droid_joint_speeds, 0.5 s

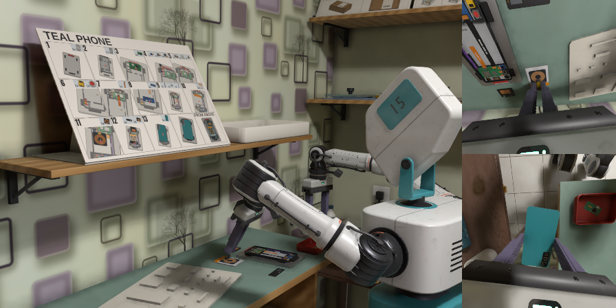R joints 113 23 -115 44 -65 95 -164, 611 -271 55, 0 0 -100, -3 100 0, 78. L joints 125 26 -120 91 -86 72 -99, 592 175 46, 42 16 -89, -35 94 0, 12. Torso joints 199. Base. Camera -555 1161 541, 75 -65 -13, -65 -76 1

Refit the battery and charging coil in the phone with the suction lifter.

[0.00, 0.00, 0.00, 0.00, 0.00, 0.00, 0.00, 0.46, -0.03, 0.00, -0.02, 0.02, -0.04, -0.03, 0.04, 1.00, 0.000, 0.000, 0.000, 0.000]
